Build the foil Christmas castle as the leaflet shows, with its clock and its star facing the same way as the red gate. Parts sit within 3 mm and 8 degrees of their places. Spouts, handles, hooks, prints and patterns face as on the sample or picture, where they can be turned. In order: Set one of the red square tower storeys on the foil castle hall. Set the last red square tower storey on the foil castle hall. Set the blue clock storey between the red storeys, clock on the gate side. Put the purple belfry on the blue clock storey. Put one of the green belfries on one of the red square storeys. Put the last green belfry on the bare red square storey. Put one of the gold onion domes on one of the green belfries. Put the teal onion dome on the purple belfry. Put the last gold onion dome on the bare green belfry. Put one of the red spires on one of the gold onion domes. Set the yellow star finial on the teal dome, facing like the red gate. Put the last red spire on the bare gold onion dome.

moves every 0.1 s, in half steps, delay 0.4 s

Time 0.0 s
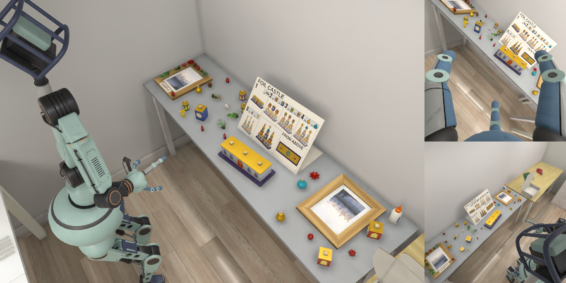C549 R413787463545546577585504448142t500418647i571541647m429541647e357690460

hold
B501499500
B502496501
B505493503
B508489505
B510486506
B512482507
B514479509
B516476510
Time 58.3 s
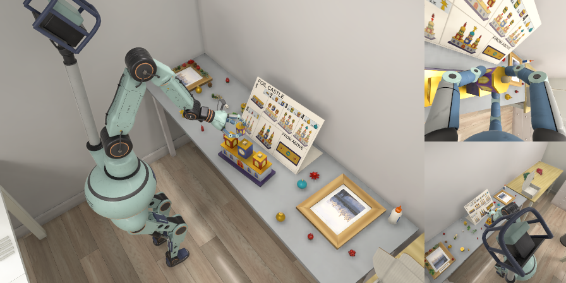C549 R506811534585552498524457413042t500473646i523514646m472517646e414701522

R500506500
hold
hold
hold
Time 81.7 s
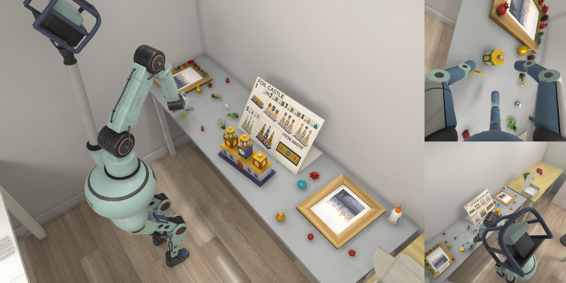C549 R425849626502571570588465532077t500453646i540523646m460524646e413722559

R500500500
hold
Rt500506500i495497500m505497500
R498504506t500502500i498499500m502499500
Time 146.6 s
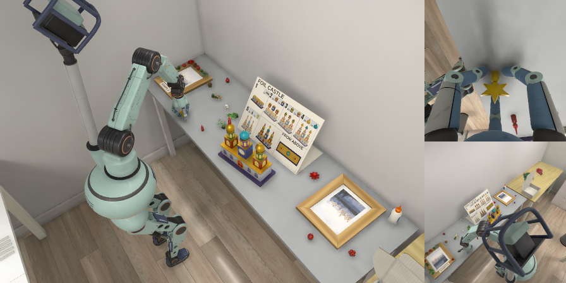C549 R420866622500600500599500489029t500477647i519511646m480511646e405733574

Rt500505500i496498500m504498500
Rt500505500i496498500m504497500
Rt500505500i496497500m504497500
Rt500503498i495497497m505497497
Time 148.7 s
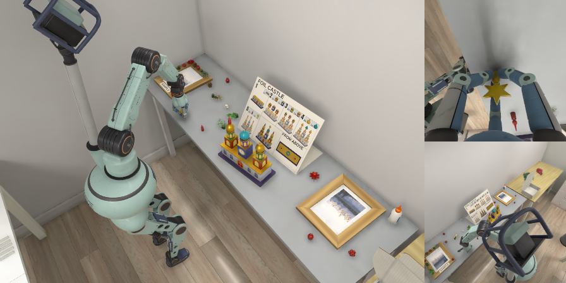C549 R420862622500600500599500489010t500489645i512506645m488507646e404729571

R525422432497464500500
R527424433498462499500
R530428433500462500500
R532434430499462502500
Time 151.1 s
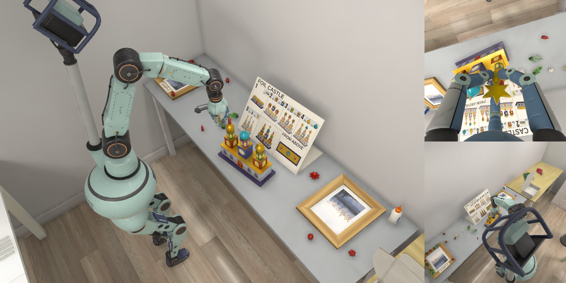C549 R484797533502600503511496599010t500489645i511507646m487507646e408696514

R552512512500490497500
R534526511
R514524507
R503518502500500500500
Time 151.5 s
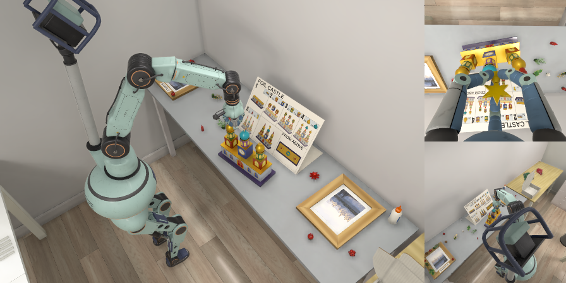C549 R502792525502600504489496599010t500489645i511507646m487507646e420703513

hold
Rm522490485
R500500500
hold
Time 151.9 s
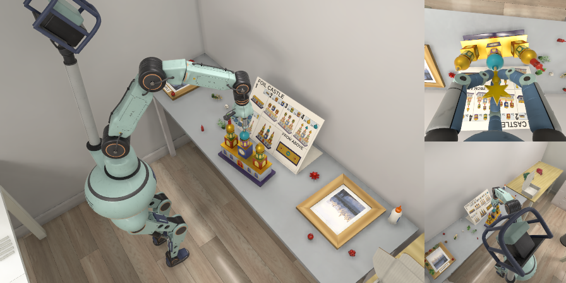C549 R508796527502600504486496599010t500489645i511507646m487507646e425707514

R500502500501498498500
R500508500501492498500
R501514498501486498500
R503516500
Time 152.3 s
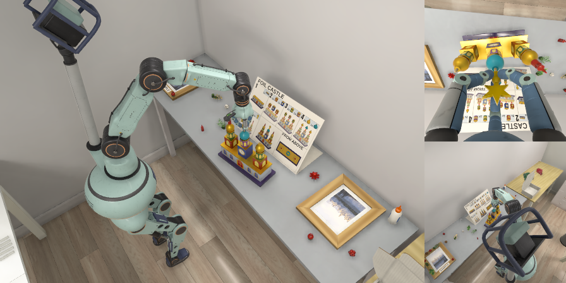C549 R508797527502600504486496599010t500489645i511507646m487507646e425707514

R502514501500496500500
R499512502
R500512500
R500514500
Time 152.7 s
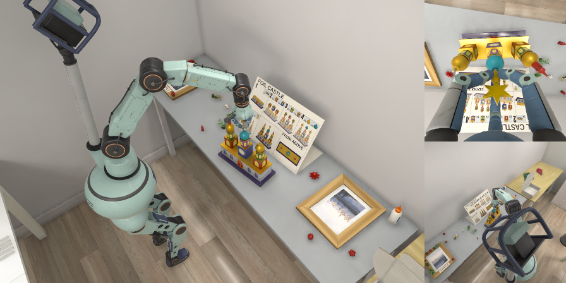C549 R508799527503600505479496598010t500489645i511507646m487508646e426707514

R500516500
R500516500
R500516500
R500512500
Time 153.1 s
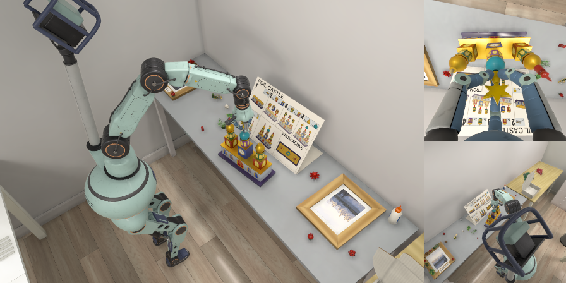C549 R508802527502600505478496597010t500489645i512507645m487508646e426708514

hold
Rt500512494i479493488m523490486
hold
Rt500509496i484494491m518492490
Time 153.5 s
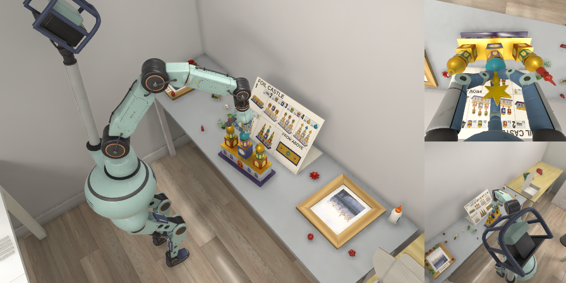C549 R508804527503600505478496597010t500489645i511507645m487508645e427708514

R502504501500500500500t500503499i494498498m506497498
R500500500t500499500i501500500m499500500
R500500500t500497500i502501500m497501500
Rt500495500i504502500m496502500
R500498500t500480500i515509500m485509500
R499492502t500481501i517510501
R499478504i512507501m490506501
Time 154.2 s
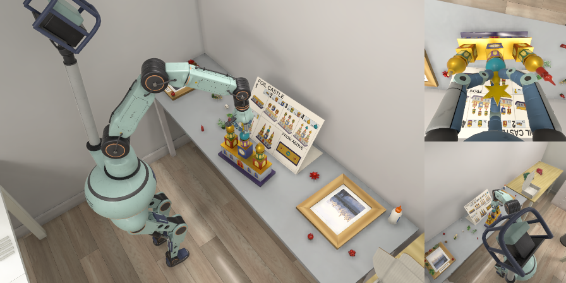C549 R508803527503600505478496597015t500487645i513508646m485509646e426708514

R497466505
R487452508i501500500
R473444515500502500500
R445456523500506500500
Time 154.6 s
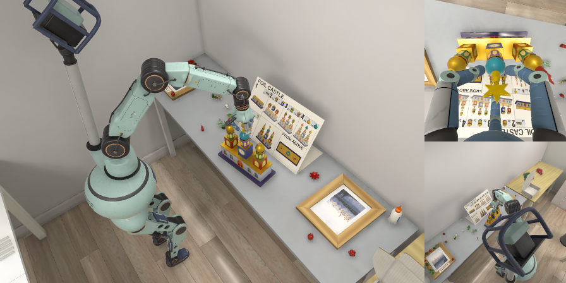C549 R508801528503600505478496597049t500468646i528517646m472517646e426707514

R422476528500512503500
R407492535499516504500
R404504540499518504500
R404508550499520504500
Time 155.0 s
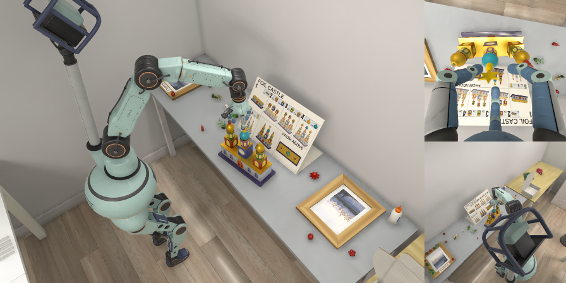C549 R501791531503600505480496598051t500466646i529517647m471517647e418702515

R413506559499520504500
R419504568501520506500
R425508577501520506500
R437520580501520506500
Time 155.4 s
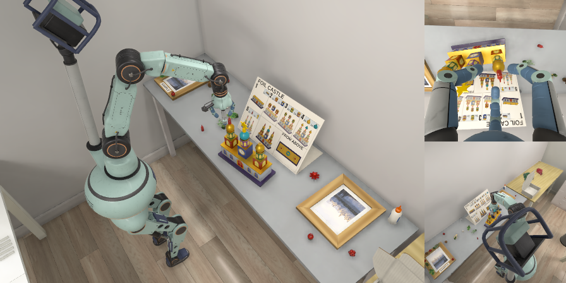C549 R481791540502600504494496600051t500466646i529517646m471517647e403694515

R447536580501520506500
R458556578502520504500
R467570575502520504500
R477580572502520504500
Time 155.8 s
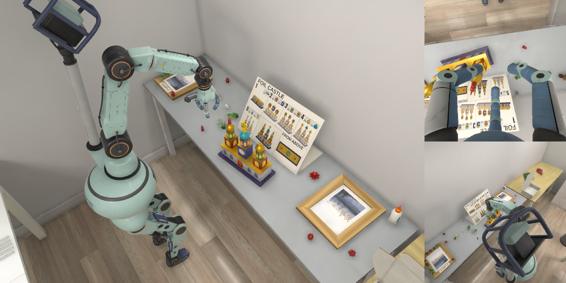C549 R464793556499600504509496599051t500466646i529517646m471517647e395692517

R484586565502520504500
R488590560502520504500
R491592555503518502500
R493596551503518502500
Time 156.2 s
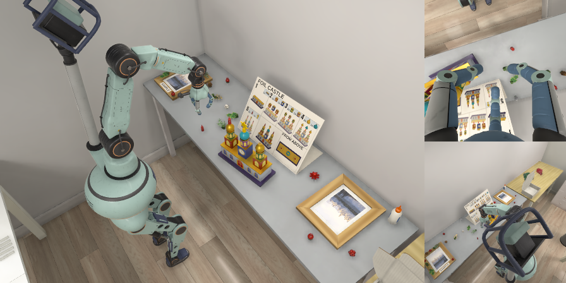C549 R456807572497600505524496597051t500466646i529517646m471517647e401696525

R494598544503520502500
R494600537503516502500
R496598527503512502500
R497580515
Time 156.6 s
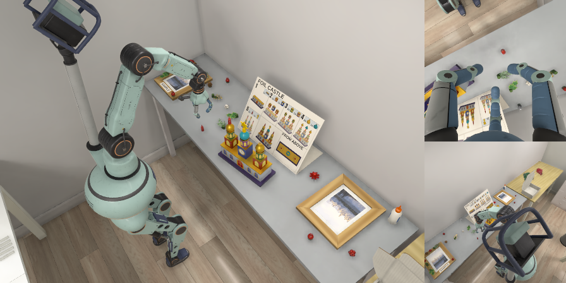C549 R453828584495600507538496592051t500466646i529517646m471517647e411705537

R498556506501502498500
R499532502
R498516499
R500506500
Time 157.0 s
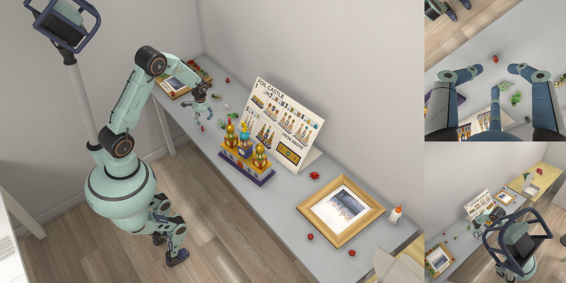C549 R452848590494599508547495588051t500466646i529517646m471517647e419716547

R500502500
hold
hold
R497506500t500511500i490494500m510494500
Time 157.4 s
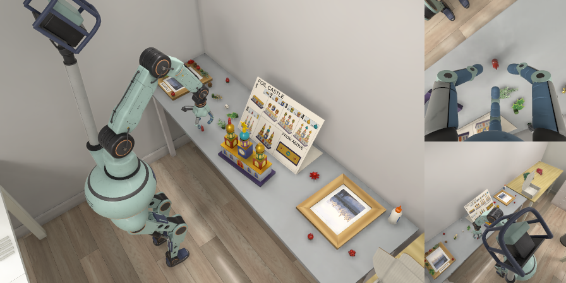C549 R452853591495599509547495588051t500466646i529517646m471517647e421719549

R496516502t500504499i495497499m506496498
R495530504t500503500i497499500m504498499
R494540505t500504500i496498500m504497500
R495546504t500504501m503498501
R498544503t500504500m503498500
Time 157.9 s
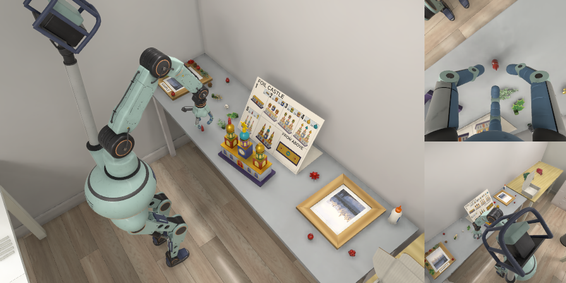C549 R451854591495599509547495588038t500473646i524513646m476514647e421720550

R499534502t500505498i493496497m507496497
R500520500t500512495i486492493m515492493
R500510500t500503499i497498499m503498499
Rt500505499i494497498m506497498
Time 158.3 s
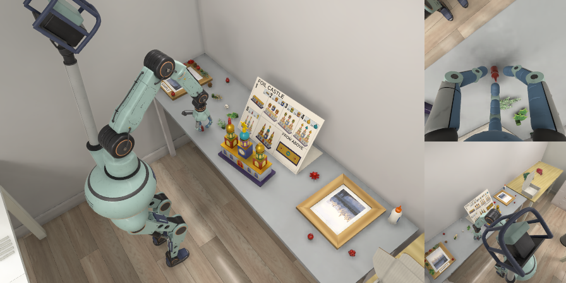C549 R450864592495599508547495588031t500476647i521512646m480512647e424726554

Rt500493503i508505504m491505504
Rt500494503i507504504m492504504
Rt500496502i505503503m495503503
Rt500502501i498498501m502499501
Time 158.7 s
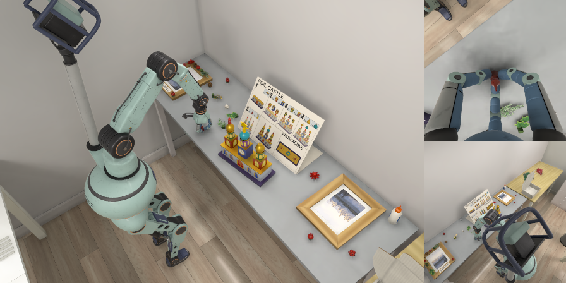C549 R450866592495599509547495588014t500483644i513507643m488507643e425728555

Rt500504501i496497500
Ri495497500m504498501
Rt500505500i495497500m504498500
Rt500505500i495497500m504497500
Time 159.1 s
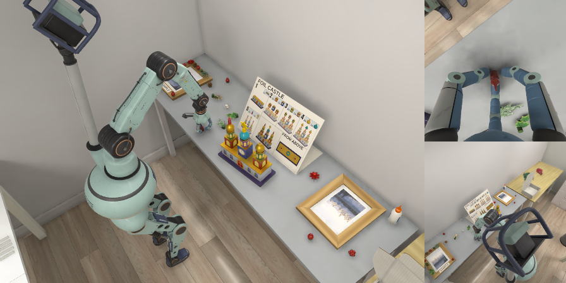C549 R451866592495599509547495588024t500480646i518510647m483510646e425728555

Rt500505500i495497500m504497500
Rt500503498i495497497m504497498
Rt500510494i487493491m512493492
Rt500516491i480489486m519489487
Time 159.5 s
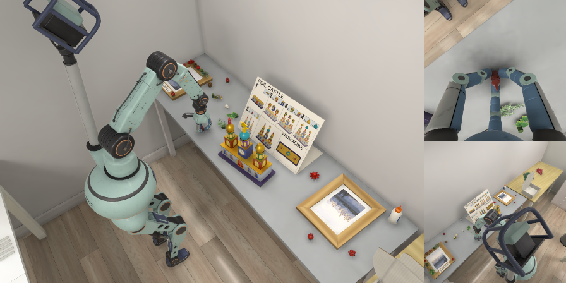C549 R450866592495600509547495588013t500485647i513507647m487508647e425728555

Rt500517491i479488486m521488486
hold
hold
R500496500
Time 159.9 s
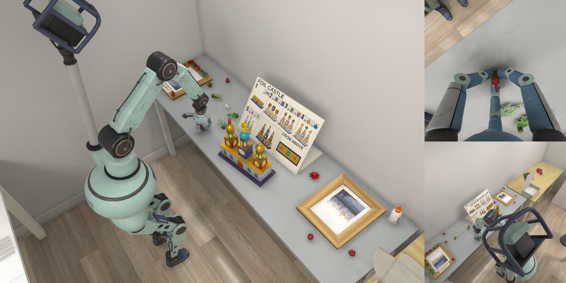C549 R450866592495600509547495588010t500487646i511506646m489507646e425728555

R500488500
R500472497
R500456490
R498444464500502500500
R496438439500506500500
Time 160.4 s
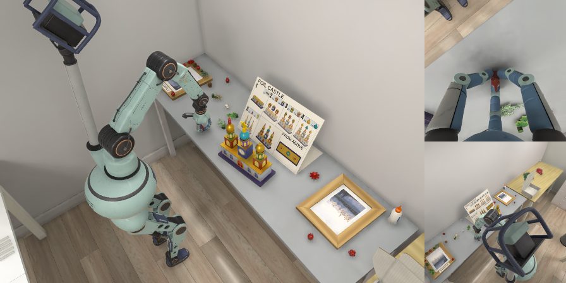C549 R450865592495599509547495588009t500487646i511506646m489507646e425727555

R494438421500514500500
R496442412498520499500
R499446407497522500500
R500448405497522500500
